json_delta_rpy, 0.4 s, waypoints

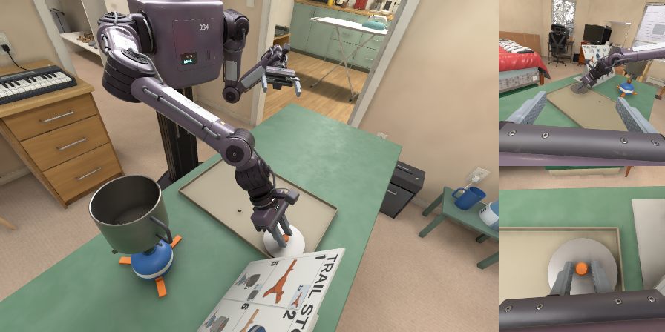R 761 -148 33, 56 16 -81, 28 -96 0, 29. L 431 155 247, 75 -65 -14, -65 -76 6, 110. Base. Camera 897 -468 575, -50 54 -67, 67 73 9

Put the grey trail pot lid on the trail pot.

{"right": {"position": {"x": -0.3, "y": 0.2, "z": 6.0}, "grip": 0.00}, "left": {"position": {"x": -0.3, "y": -0.1, "z": 0.1}, "rotation": {"roll": 0.0, "pitch": -0.1, "yaw": 0.0}}, "base": {"forward": 0.0, "left": 0.1, "turn_left": 0.0}}
